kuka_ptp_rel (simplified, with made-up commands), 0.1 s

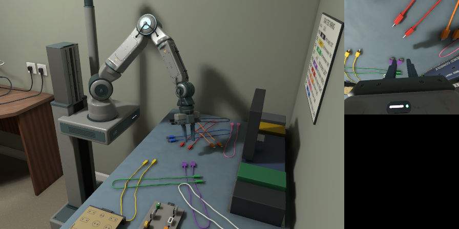R joints -38 37 -45 118 23 22 32, 551 -46 89, 24 -28 -93, 76 65 0, 27. Torso joints 522. Base. Camera 838 -1073 710, -31 85 -43, 93 36 3

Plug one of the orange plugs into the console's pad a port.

PTP_REL {A1 -3.02, A2 2.56, A3 -1.12, A4 -2.58, A5 -0.10, A6 0.84, A7 3.00}
